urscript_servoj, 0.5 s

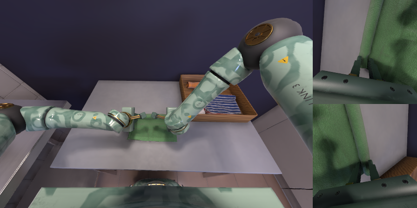R joints 112 0 -146 117 -161 67 36, 453 -70 827, 57 2 -82, 82 0 57, 22. L joints 73 41 -102 123 45 -82 28, 453 118 828, 56 -15 -81, -82 0 -57, 21. Torso joints 310. Base. Head 0 52. Camera 152 0 1338, 62 0 -79, 0 -100 0
servoj([1.9597, 0.0016, -2.5509, 2.0353, -2.8156, 1.1609, 0.6358]) # right
rq_move(204) # right
servoj([1.2782, 0.7206, -1.7863, 2.1414, 0.7866, -1.4280, 0.4967]) # left
rq_move(205) # left
set_torso([0.310])
set_base([0.000, 0.000, 0.0000])
set_head([0.0002, 0.9076])

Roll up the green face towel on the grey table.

servoj([1.9646, 0.0784, -2.4792, 2.0663, -2.6849, 1.1131, 0.5141]) # right
rq_move(197) # right
servoj([1.3166, 0.7276, -1.7772, 2.1769, 0.9438, -1.4519, 0.4807]) # left
rq_move(198) # left
set_torso([0.307])
set_base([0.000, 0.000, -0.0003])
set_head([0.0021, 0.9068])
